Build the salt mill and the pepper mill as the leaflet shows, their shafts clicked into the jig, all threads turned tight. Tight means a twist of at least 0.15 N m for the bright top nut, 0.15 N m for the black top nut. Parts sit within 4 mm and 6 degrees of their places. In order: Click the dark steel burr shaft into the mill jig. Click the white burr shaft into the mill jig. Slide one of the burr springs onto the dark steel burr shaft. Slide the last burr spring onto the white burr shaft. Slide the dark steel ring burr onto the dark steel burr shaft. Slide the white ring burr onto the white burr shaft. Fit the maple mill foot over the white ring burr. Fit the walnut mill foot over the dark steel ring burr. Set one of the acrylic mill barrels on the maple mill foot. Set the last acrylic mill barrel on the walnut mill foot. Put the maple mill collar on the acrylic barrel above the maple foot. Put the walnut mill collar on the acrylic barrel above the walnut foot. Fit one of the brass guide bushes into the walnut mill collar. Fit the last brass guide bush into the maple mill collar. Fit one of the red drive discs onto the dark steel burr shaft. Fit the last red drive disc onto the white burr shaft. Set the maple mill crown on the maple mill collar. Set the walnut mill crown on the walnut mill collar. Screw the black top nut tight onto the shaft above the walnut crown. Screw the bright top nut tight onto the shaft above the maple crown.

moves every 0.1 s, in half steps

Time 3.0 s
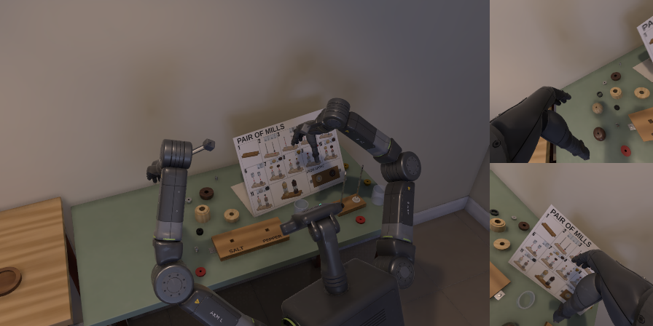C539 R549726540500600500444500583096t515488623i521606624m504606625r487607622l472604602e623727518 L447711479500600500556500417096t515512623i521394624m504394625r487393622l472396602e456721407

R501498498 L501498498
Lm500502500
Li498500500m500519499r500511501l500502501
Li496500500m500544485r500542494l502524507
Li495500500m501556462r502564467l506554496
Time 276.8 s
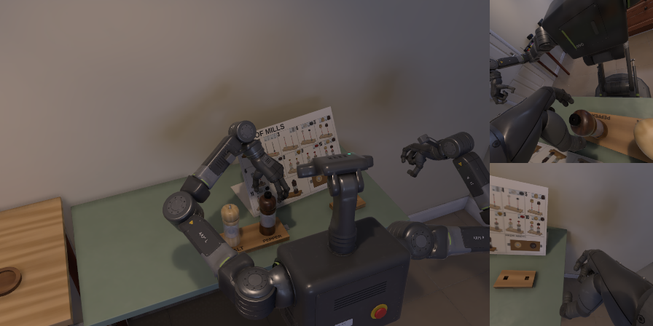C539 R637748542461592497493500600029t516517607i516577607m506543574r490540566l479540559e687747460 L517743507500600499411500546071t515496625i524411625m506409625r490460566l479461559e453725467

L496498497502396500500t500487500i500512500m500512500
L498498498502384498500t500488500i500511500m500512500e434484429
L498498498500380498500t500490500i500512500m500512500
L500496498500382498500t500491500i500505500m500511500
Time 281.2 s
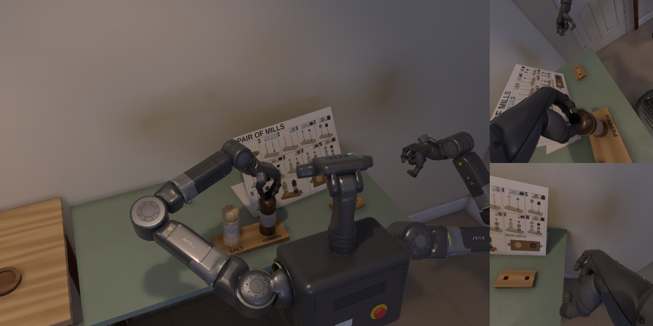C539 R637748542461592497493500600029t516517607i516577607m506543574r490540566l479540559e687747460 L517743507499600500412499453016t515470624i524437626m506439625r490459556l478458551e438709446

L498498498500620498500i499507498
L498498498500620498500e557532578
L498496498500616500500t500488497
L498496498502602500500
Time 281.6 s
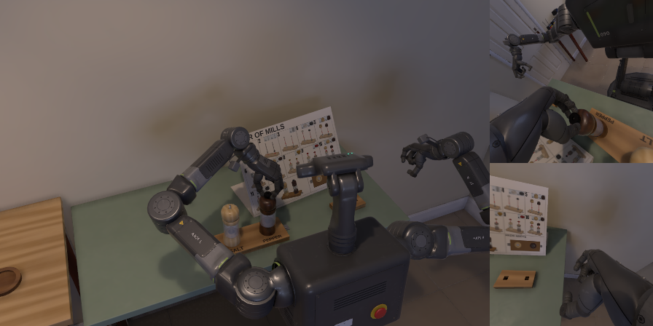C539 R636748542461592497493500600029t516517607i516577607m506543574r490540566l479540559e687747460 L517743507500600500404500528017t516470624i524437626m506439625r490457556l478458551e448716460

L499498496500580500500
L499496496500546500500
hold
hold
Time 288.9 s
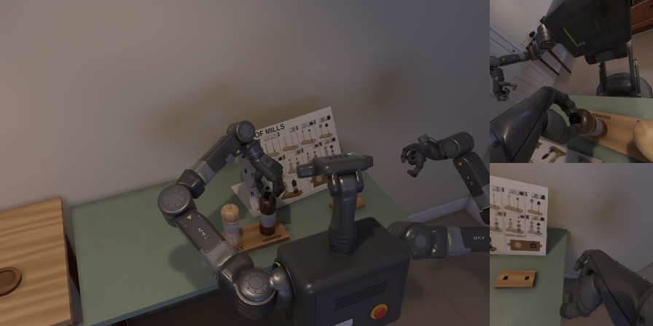C539 R637748542461592497493500600029t516517607i516577607m506543574r490540566l479540559e687747460 L517744507500600500410500543022t515472624i524436626m506435626r490458556l478458551e451715463

L497498495500392500500i499494500r500501504l500500503e436474425
L499498496500384500500i499495499l501502505
L501498496500380498500i500498500r500503504l500501503
L500498498502386498500r500501505l501502505e470446431
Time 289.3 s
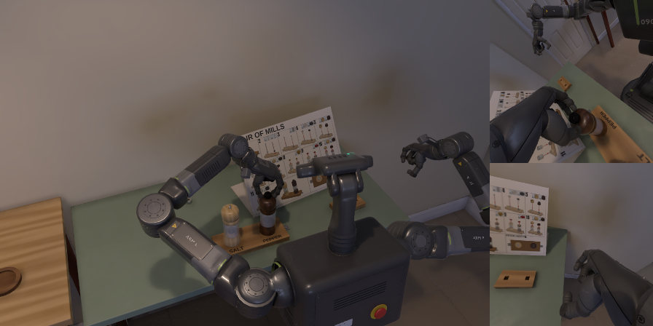C539 R636748542461592497493500600029t516517607i516577607m506543574r490540566l479540559e687746460 L516744507499600500404499472029t515475624i524430625m506432626r490459560l478460555e440710449

L500498498502392498500i500501500r500501505e488426441
L500496498500396500500r500499503
L500498498500398498500r500500502l500500502e523416472
L500498498500398498500
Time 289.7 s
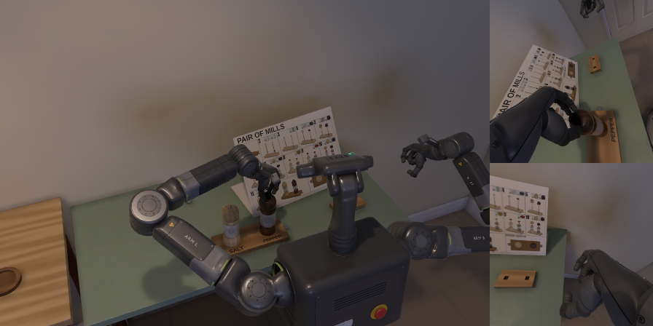C539 R637748542461592497493500600029t516517607i516577607m506543574r490540566l479540559e687747460 L517744507499600500445499417029t515475624i524431625m506432626r490460565l479461559e440696440

L498498498500396500500r500500501
L498498500500392500500e569420521
L498498500500386500500
L500498500500384500500e602426541
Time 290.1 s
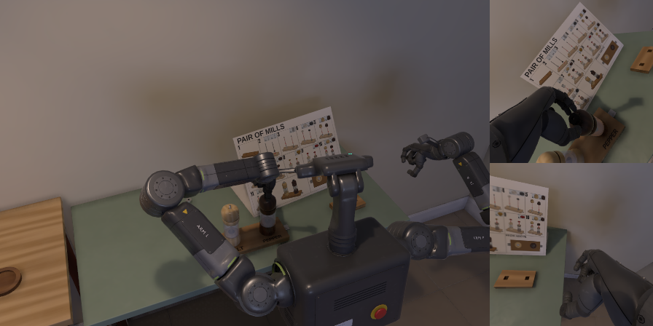C539 R636748542461592497493500600029t516517607i516577607m506543574r490540566l479540559e687746460 L516744507500600499510499401029t515475624i524431625m506432626r490460566l478461559e451681442

L500498500500380500500
L498498500500378500500
L498498500500378500500e613466549
L498498500500382500500
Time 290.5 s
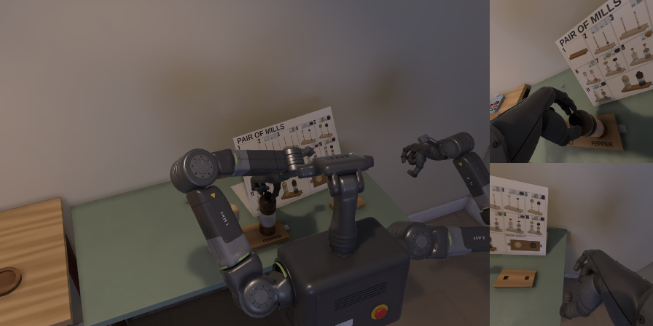C539 R637748542461592497493500600029t516517607i516577607m506543574r490540566l479540559e687747460 L516744507500600500577500437029t515475624i524431625m506432626r490460566l478461560e471672451

L500498498500394502500
L500500498500414500500
L498500498500448500500
hold
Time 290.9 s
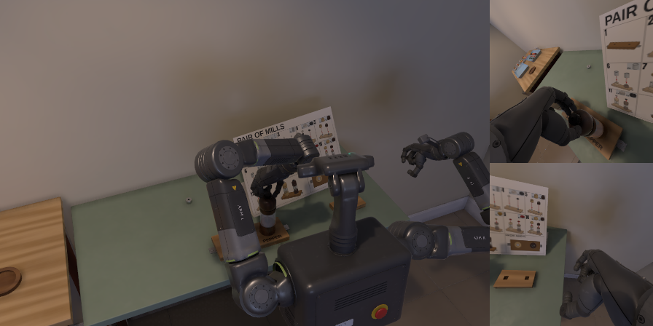C539 R637748542461592497493500600029t516517607i516577607m506543574r490540566l479540559e687746460 L517743507500600500599500490029t515475624i524431625m506432626r490460566l478461560e484671457

hold
hold
Lm500501500
L500498500500504500500t500496500i500504500m500506500
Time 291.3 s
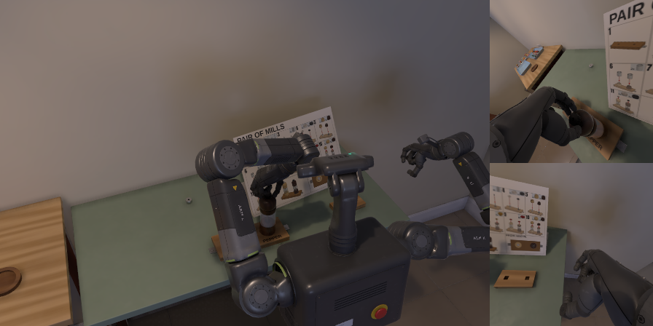C539 R636748542461592497493500600029t516517607i516577607m506543574r490540566l479540559e687746460 L517743507500600500600500491029t515475624i524431625m506432626r490460566l478461560e484671458

L500500498500506500500
L498500498t500496500i500504500m500506500
Lt500496500i500505500m500506500
Lt499501500m500501499
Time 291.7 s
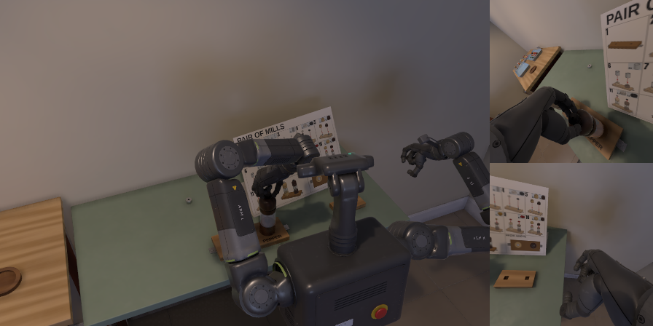C539 R636748542461592497493500600029t516517607i516577607m506543574r490540566l479540559e687746460 L517744507500600500599500488020t516472624i524436625m506438626r490460566l478461560e483671457

L498498500500506500500i500505500m500500499
L498498500500530500500t500498500i500501500m500503499e486494487
L498498498500562500500t501490498i499502499m500506499r500500499l501500499
L498498498500592498500t501485496i499504498m500508498r500500497l501500497
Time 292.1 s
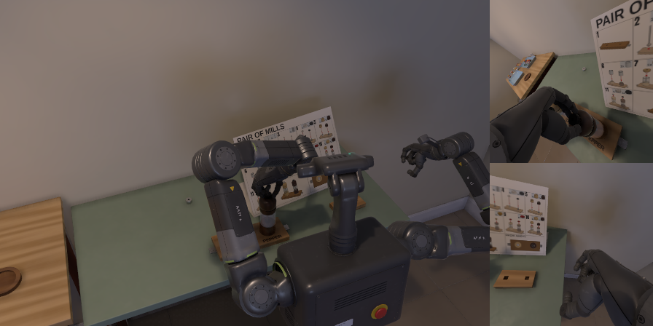C539 R637748542461592497493500600029t516517607i516577607m506543574r490540566l479540559e687747460 L517744507500600500596500471019t515472625i524438626m506439626r490460566l479461559e480670455

L498498498500610498500i499506498e414510460
L500498500500616500500i499507498m499507497r500500497
L500498498500618500500t500488497r500500497l500500498
L500498498500620500500t500487497i499507498m499508497l501500498e391554454
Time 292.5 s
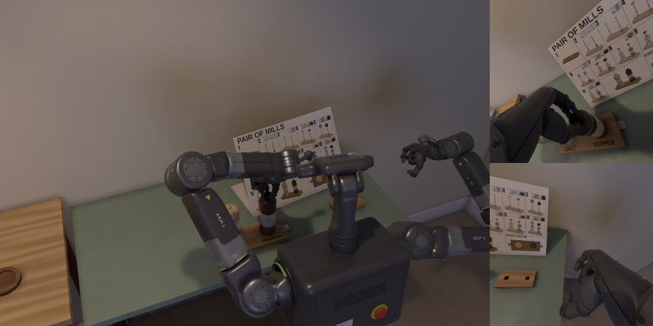C539 R636748542461592497493500600029t516517607i516577607m506543574r490540566l479540559e687746460 L517744507500600500551500414016t516470624i524438625m506439626r490460562l479461556e462674448

L498498498500620498500t500487496m500508497r500500497l501499498
L498498498500614500500t500486496i499507498r500500497l500499498
L498498498500612500500t500485496l500500498e423578474
L498498500500608500500t500484495i498508497m500509496r499499497l500500498
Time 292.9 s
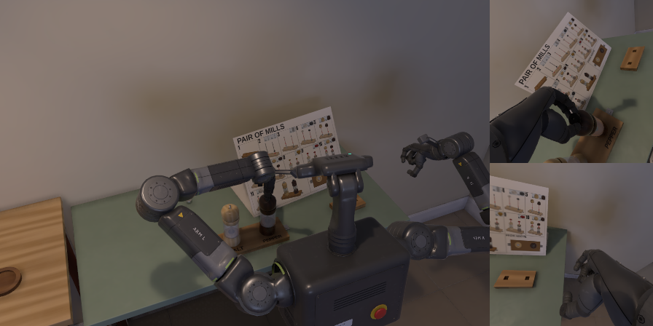C539 R636748542461592497493500600029t516517607i516577607m506543574r490540566l479540559e687747460 L517744507500600499478499402016t516470624i524439625m506439626r491460559l479460554e444688441

L498498500500606498500l500499498e452600509
L498498500500606498500
L498498500500608498500r500499499l500499499
L498498498502610500500
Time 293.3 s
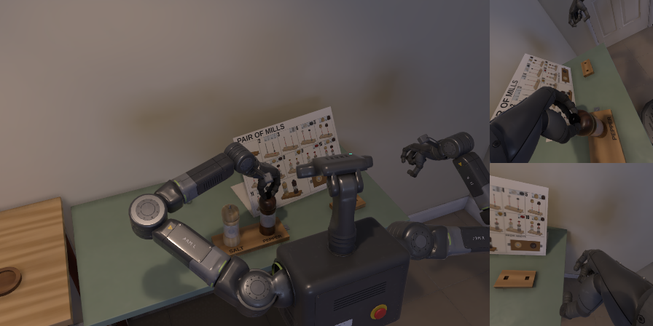C539 R636748542461592497493500600029t516517607i516577607m506543574r490540566l479540559e687747460 L517744507500600499421500439016t517470624i524439625m505440625r490459557l478459552e438705444

L498498498502614500500
L498498498500618500500t498483495r500498499
L498498500500622500500e560530582
L498498498500616500500
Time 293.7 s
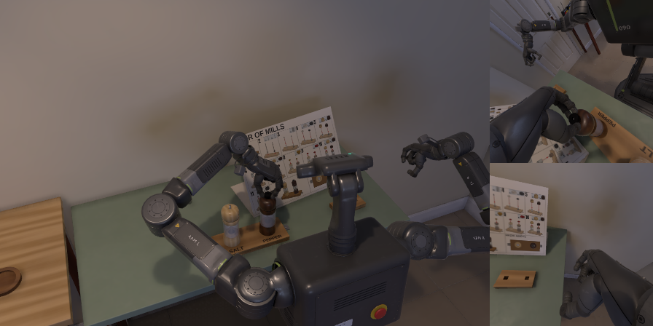C539 R637748542461592497493500600029t516517607i516577607m506543574r490540566l479540559e687747460 L517744507500600499400500509016t517470624i524438625m505440626r490457556l478459551e444715457

L498498498502604500500
L498498498500580500500
L498498498500546502500
hold
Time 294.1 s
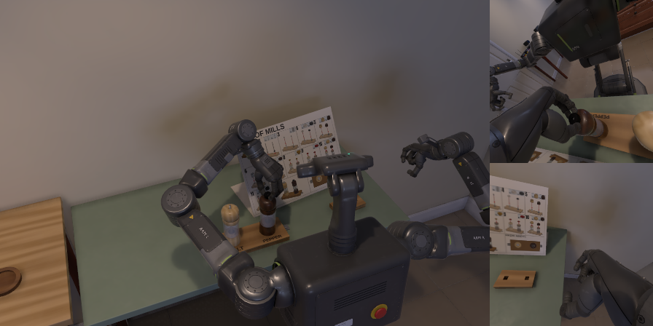C539 R636748542461592497493500600029t516517607i516577607m506543574r490540566l479540559e687747460 L517744507501600499420501559016t516470624i524438625m505440626r490457556l478459551e454717467

hold
hold
L498496498502496500500t498490497i499505498m500506498
L498498498502494500500t500498500i500501500m500501500
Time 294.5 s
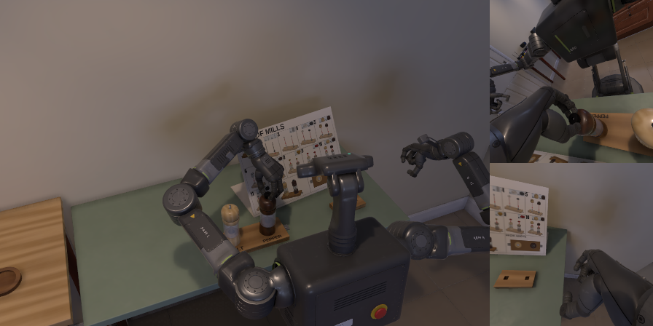C539 R636748542461592497493500600029t516517607i516577607m506543574r490540566l479540559e687747460 L517744507500600500420500560016t516470624i524438625m505440626r490457556l478459551e455717467

Lt500501500i500499500m500499500
L498498500500492500500t500501500i500498500m500499500e497490495
L498498500500468500500t500502500i500498500m500498500
L498498498500438500500t500502500i500498500m500497500
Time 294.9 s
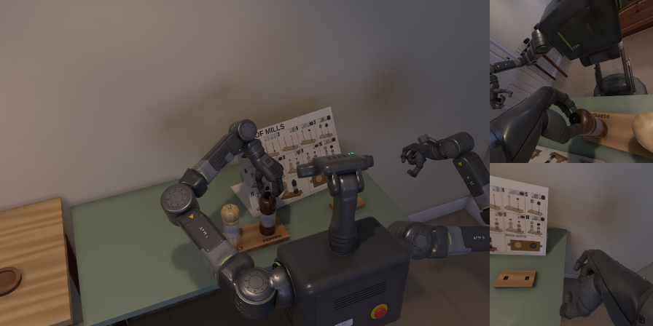C539 R637748542461592497493500600029t516517607i516577607m506543574r490540566l479540559e687746460 L517743507500600500415500553020t516472625i524435625m505438626r490457556l478459551e453716465

L496498497500410500500t500505500i500495500m500493500r500502502l500501502
L496498497500392500500t499503500m501494499r500501504l501503503e436478427
L498498498500384500500i500497500r500503505l500502505
L501498496500382500500r500501506
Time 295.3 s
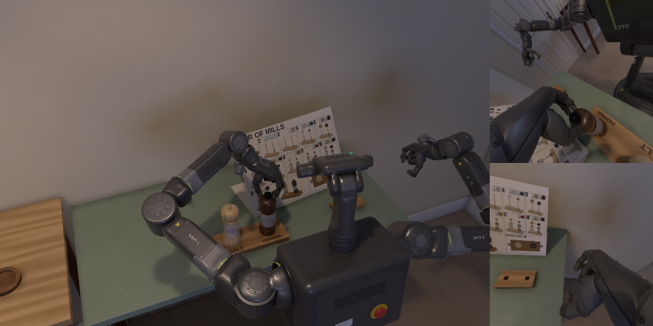C539 R636748542461592497493500600029t516517607i516577607m506543574r490540566l479540559e687746460 L516744507499600500400499490029t516475625i524431625m506431625r490459559l479461554e442713453

L501498496502386498500l500500502e468444433
L501496496502392498500r500500504l501500502e487422439
L498496498502394498500
L498498498500396498500r500500502
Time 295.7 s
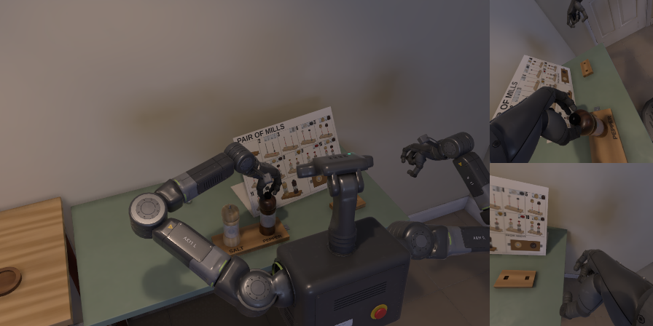C539 R636748542461592497493500600029t516517607i516577607m506543574r490540566l479540559e687747460 L516744507499600500431500427030t515475625i524431625m506431625r490460564l479461557e438700442

L498498498500394498500l500500502
L500498498500392500500r500500501e551420509
L500498500500390500500
L500496500500386500500e587420536
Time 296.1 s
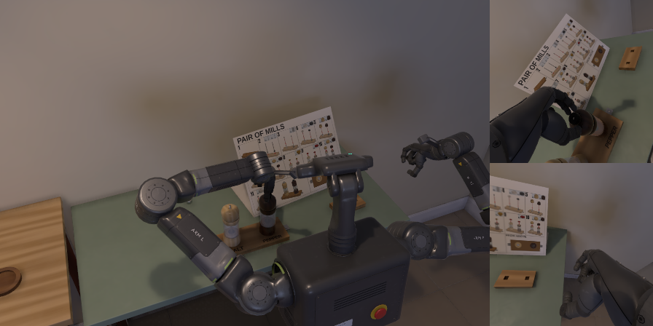C539 R636748542461592497493500600029t516517607i516577607m506543574r490540566l479540559e687747460 L517744507500600500494500400030t515475625i524431625m506431625r490460566l479461559e447686442

L498498500500382500500
L498498500500380500500e611436547
L498500500500380500500
L498498500500378500500
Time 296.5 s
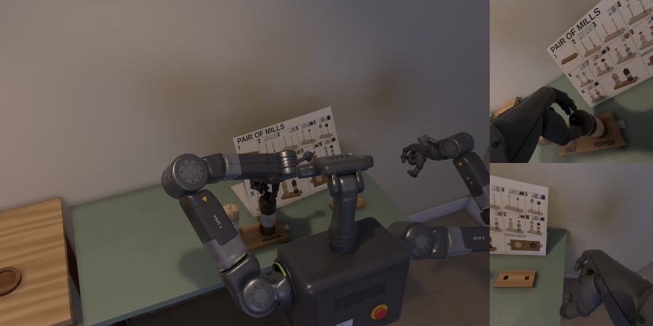C539 R637748542461592497493500600029t516517607i516577607m506543574r490540566l479540559e687747460 L516744507500600500564500424030t515475625i524431625m506431625r490460566l479461559e465674450

L498498498500382500500e603480547
L500498498500396500500e594482533
L498498498500416500500
L498498498500450500500
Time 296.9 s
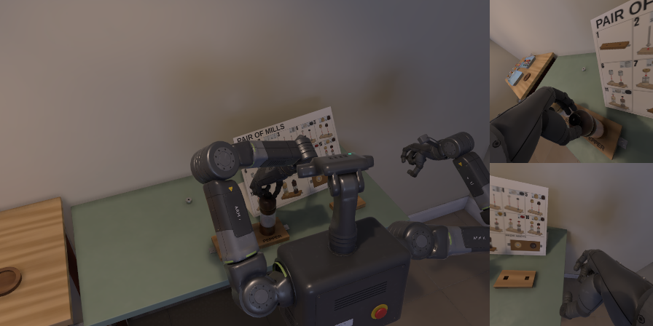C539 R637748542461592497493500600029t516517607i516577607m506543574r490540566l479540559e687747460 L517743507500600501598500483030t515475625i524431625m506431625r490460566l479461559e482671457

L498500498
hold
hold
L500498500498504500500t500498500i500501500m500501500
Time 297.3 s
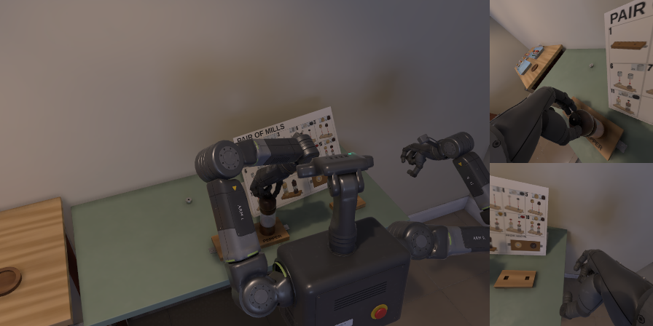C539 R636748542461592497493500600029t516517607i516577607m506543574r490540566l479540559e687747460 L516743507500600500600500491030t515475625i524431625m506431625r490460566l479461559e484671458

L500498500500508500500t500494500i500505500m500505500
hold
Lt500494500i500505500m500505500
Lt500500499i500505500m500505500
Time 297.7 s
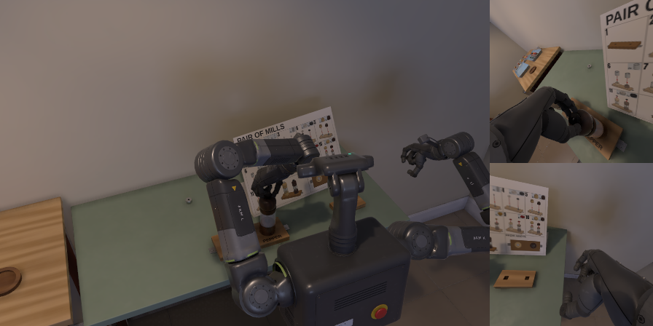C539 R637748542461592497493500600029t516517607i516577607m506543574r490540566l479540559e687747460 L517743507500600500599500488021t515471625i524436625m506436625r490460566l479461559e483671458

L496498497500504500500i500505500m500505500
L496498497498530500500i500505500m500500499
L498498498498562500500i500501500m500501500e464494477
L498500498500592500500t500492499i499502499m500503499r500500499
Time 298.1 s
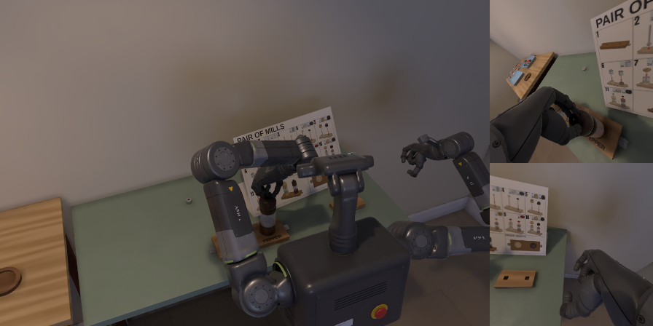C539 R637748542461592497493500600029t516517607i516577607m506543574r490540566l479540559e687747460 L516743507500600499596500471020t516473624i524439626m506437625r490460566l479461559e480671456

L498500498500608498500t500486497i498506498m500507498r500500497l501500498
L498500498500616498500t501483496i498508497m500507497e400524455
L498498498500618498500t500483495i498510497m500507497r500500497l501499497
L498498498500620500500t500484495r500500497l501500497
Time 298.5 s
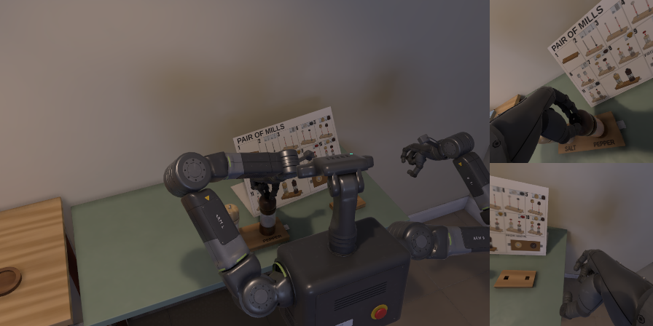C539 R636748542461592497493500600029t516517607i516577607m506543574r490540566l479540559e687747460 L517744507500600499551499414016t516470624i524438626m506439625r490460563l479461557e462675447

L498498498500618500500e400566459
L498498498500614500500r500500497l500500498
L498498498500612498500
L498498500500608498500r499500497l500500498
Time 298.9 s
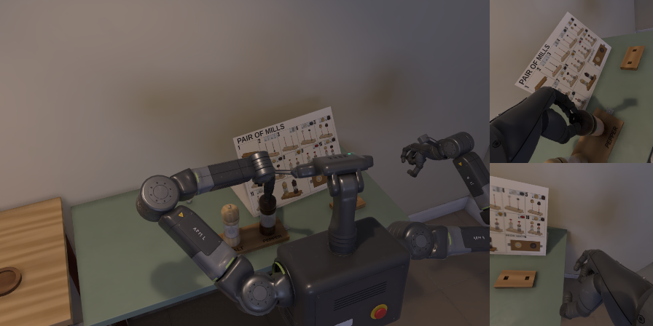C539 R636748542461592497493500600029t516517607i516577607m506543574r490540566l479540559e687747460 L517743507499600500478499402016t516470624i524438626m506439625r491460560l479461554e444688441

L498498500500604498500e453598510
L498498500500604498500m499508496r500499498l500499498
L498498500498606498500
L498498500498610500500t499490497i499508497m500505498r500499499
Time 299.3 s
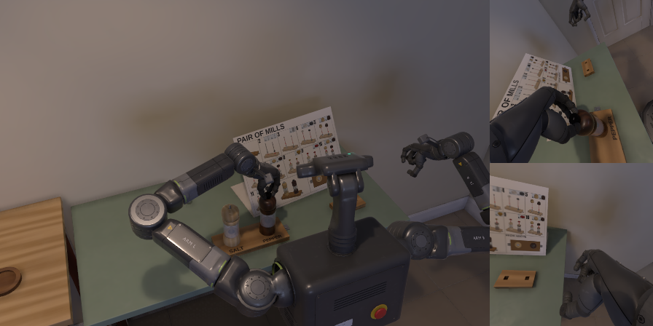C539 R636748542461592497493500600029t516517607i516577607m506543574r490540566l479540559e687746460 L517744507500600500422500438016t516469624i524438626m506439625r490459557l479460552e438705444

L498498500500616500500t499489497i499509497m500506498r499499499l500499499
L498498500500620500500t499487496
L498498498498620498500t499485496i498510497m500508497r500499499l500499499e557536579
L498498498498616500500r500498499
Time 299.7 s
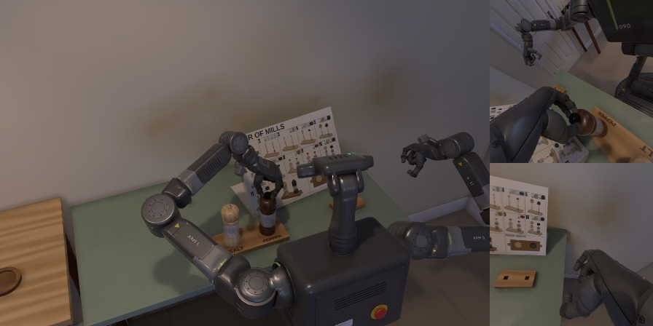C539 R637748542461592497493500600029t516517607i516577607m506543574r490540566l479540559e687746460 L517744507500600500400500508016t516469624i525439626m506439625r490458556l478459551e444715456

L498498498500606500500
L498498498500582500500e559500554
L498498498500546502500
L498498498500518502500
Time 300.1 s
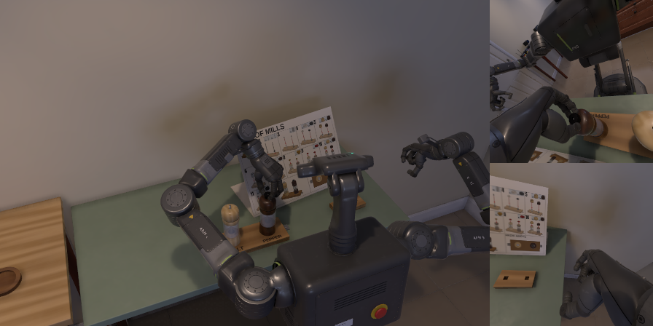C539 R637748542461592497493500600029t516517607i516577607m506543574r490540566l479540559e687746460 L517744507501600500419501559016t516469624i524439626m506439625r490457556l478458551e454717466

Lt499490497i498507498m500506498
Lt499491497
Lt499492498i499506498m500505498
L498498500500498500500t500496499i500503499m500502499
L498498500500494500500t501500500i501500500m500499500
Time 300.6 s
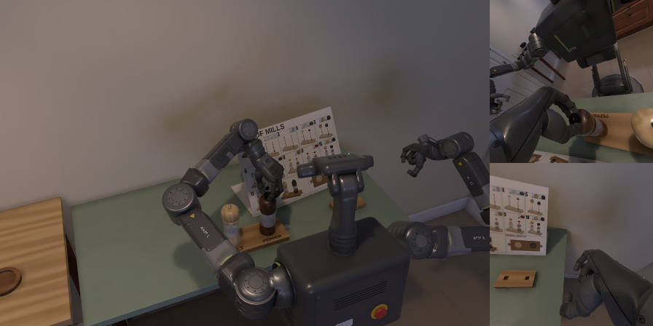C539 R636748542461592497493500600029t516517607i516577607m506543574r490540566l479540559e687746460 L517744507500600500420500560017t516470624i525439626m506439625r490457556l478458551e455716467

Lt500501500i500499500
L498498498500494500500t500502500i499498500m500499500
L498498498500474500500t500502500i499498500m500498500
L498498498500444502500t500504500i499495500m500495500
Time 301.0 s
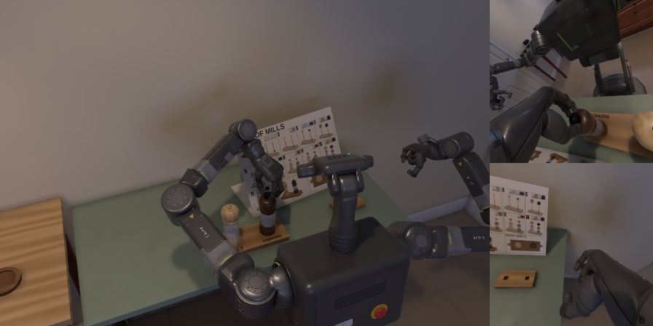C539 R636748542461592497493500600029t516517607i516577607m506543574r490540566l479540559e687746460 L517744507500600500416500554021t516472624i524436626m506436626r490457556l478458551e453716466

L496498497500414500500t500504500i499494499m500494499r500501502l500501501e443490445
L499498496502396500500t499502500i500496499r500502506l501502505
L499498496502386500500m500498500r500502504l500502504
L501498496500382500500r500502507e451458424
